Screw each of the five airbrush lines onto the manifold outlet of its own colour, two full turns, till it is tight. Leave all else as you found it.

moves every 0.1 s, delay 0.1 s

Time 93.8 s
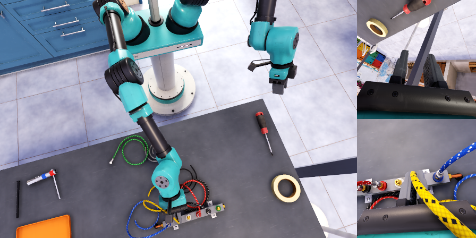C571 R496712219519557420403500477006 L596678338525585453556527578030

hold
hold
R500505500
R500503500
R500500500
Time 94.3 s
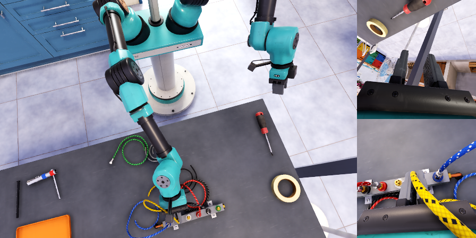C571 R496712219519557420403500477006 L596678338525585453556527578030

R501498500
hold
hold
R501499500500506500500
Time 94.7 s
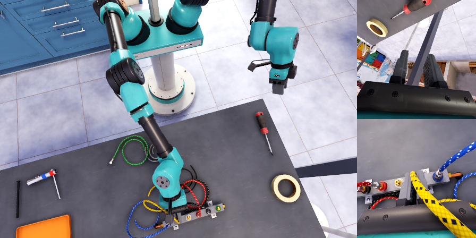C571 R496712219519558420403500477006 L596678338525585453556527578030

R501500500499513500500
R501501500499516500500
R501501500500515500500
R501501500500509500500
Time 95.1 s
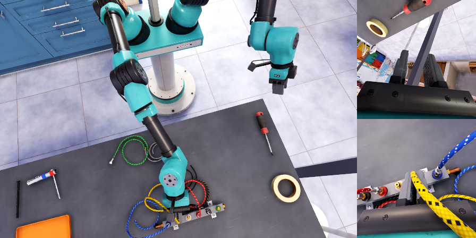C571 R496712219503557418400500496006 L596678338525585453556527578030

hold
hold
R500501500
hold
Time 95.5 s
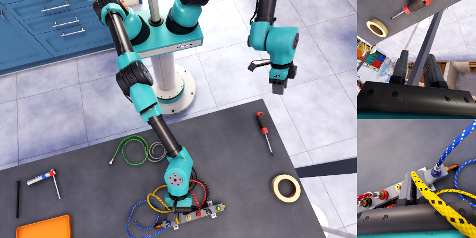C571 R496712219499557418400500501006 L596678338525585453556527578030

R500501500500500500512
hold
hold
R500500500
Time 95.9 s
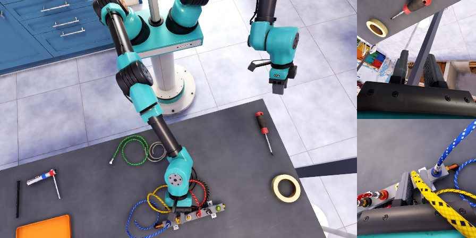C571 R496712219499557418400500501018 L596678338525585453556527578030

hold
R500499498496497500500
R500499497493494500500
R499500498492493499500
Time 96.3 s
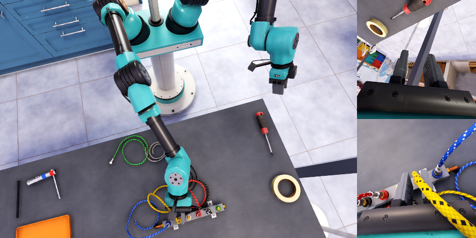C571 R496712219504551414400500496018 L596678338525585453556527578030

R500499498492493499500
R500499497492493499500
R500498497492493498500
R500499498492493498500
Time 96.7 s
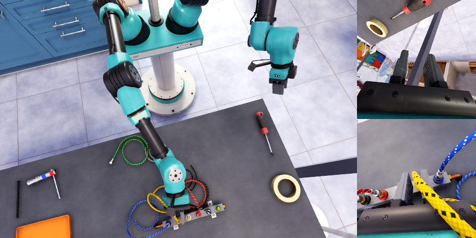C571 R496711218512542410401500487018 L596678338525585453556527578030

R499500498493493499500
R496500498496495499500
R493500496
R497500491
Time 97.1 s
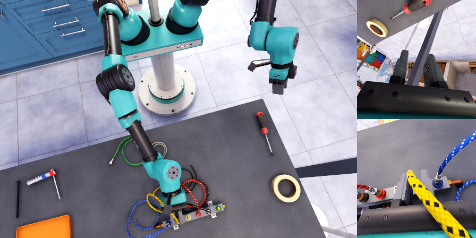C571 R496711217519536409402500480019 L596678338525585453556527578030

R499500485
R500500483 L500500500
R501500484
R506500491
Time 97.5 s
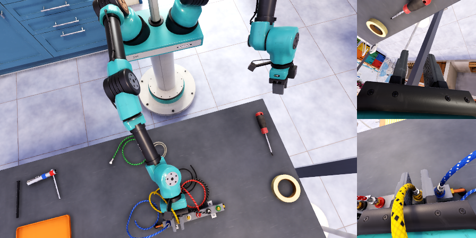C571 R497711212519536409402501479018 L596678338525585453556527578030

R510500499
R508500507
R501500513 L500500500
R500500517
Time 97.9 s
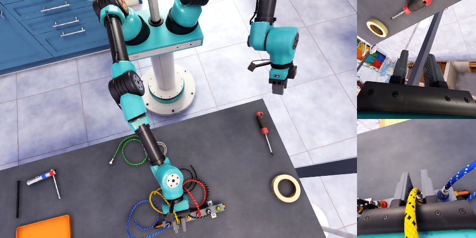C571 R498711213518536408402500481019 L596678338525585453556527578030

R499500517 L500500500
R494500510
R490500501
R493500492
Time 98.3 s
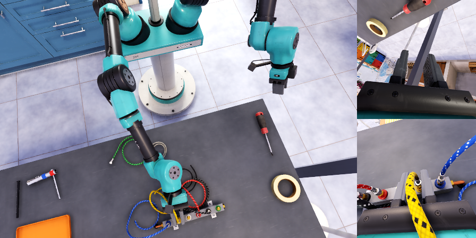C571 R496711217519536408402500480018 L596678338525585453556527579030

R499501486 L500500500
R501501483
R502500484 L501500500
R506500492
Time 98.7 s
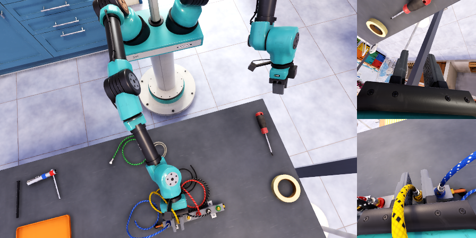C571 R497711212519536409402501480019 L596678338525585453556527578030

R510500499
R508500507 L500500500
R502501513
R500500517 L499500500
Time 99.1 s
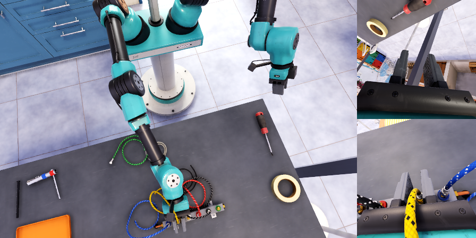C571 R498711213518536408402500481019 L596678338525585453556527578030

R499500517
R494500510 L500500500
R490500502
R493500492 L500500500
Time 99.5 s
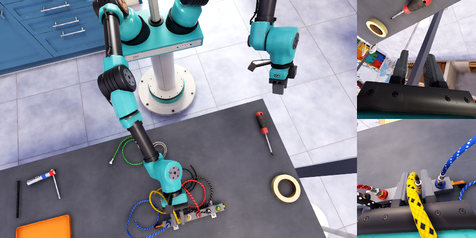C571 R496711217519536408402500480018 L596678338525585453556527579030

R499501486
R500501483 L500500500
R502500485
R506500491
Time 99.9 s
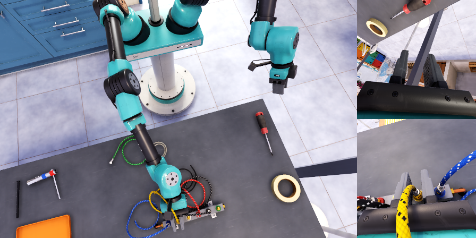C571 R497712212519536409402501480018 L596678338525585453556527578030

R510500499
R509500508
R502500513 L500500500
R501500514500500500500
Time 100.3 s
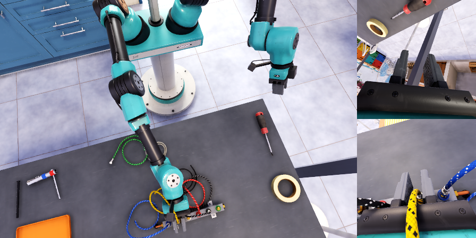C571 R498711213518536408402500481019 L596678338525585453556527578030

R500500511
R499500507 L500500500
R497499502501499500500
R499499500500496500500
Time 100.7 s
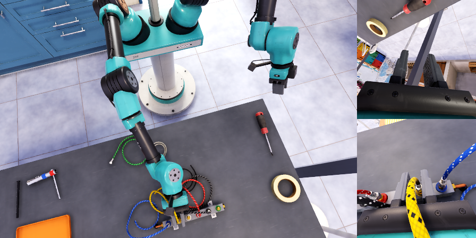C571 R497711216519536408402500480018 L596678338525585453556527579030

R500499500500493500500 L500500500
hold
hold
hold
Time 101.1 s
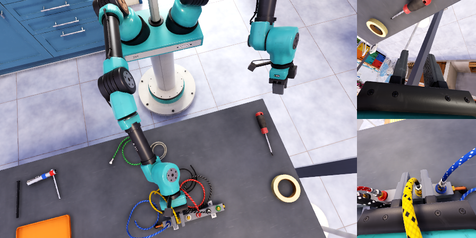C571 R497711216524536410403500474018 L596678338525585453556527578030

R499500499
hold
R500501500500499500500
R500500500500499500482
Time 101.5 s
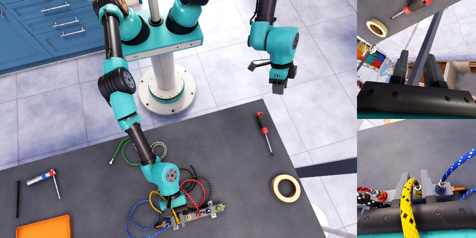C571 R497711216525536410404500474018 L596678338525585453556527578030

hold
hold
hold
R500500500500501500500
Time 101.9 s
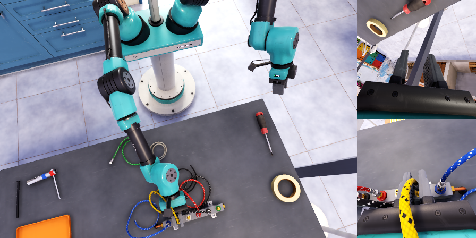C571 R497711216525536410404500473012 L596678338525585453556527578030

R500500500500503500500
R500500500500507500500
R499500500500514500500
R499500500500519500500
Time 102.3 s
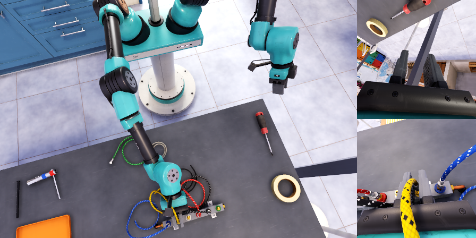C571 R497711215515536408401500484012 L596678338525585453556527578030

R499501501500518500500
R499501501500513499500
R500501501501507499500
R500501501501503500500
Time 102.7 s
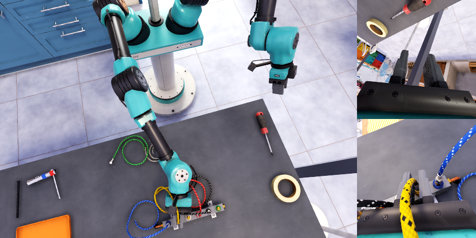C571 R496711215497536407400500503012 L596678338525585453556527578030

hold
R500501501500501500500
hold
R500501501500501500518
R500500502
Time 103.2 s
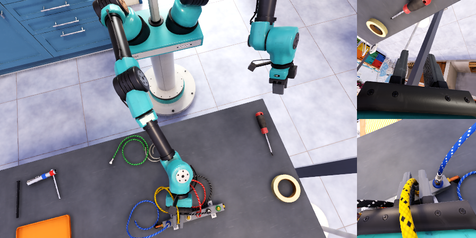C571 R496711215496536407400500504012 L596678338525585453556527578030

R500499504
R501496509
R501494516501501498500
R500491520501503492500
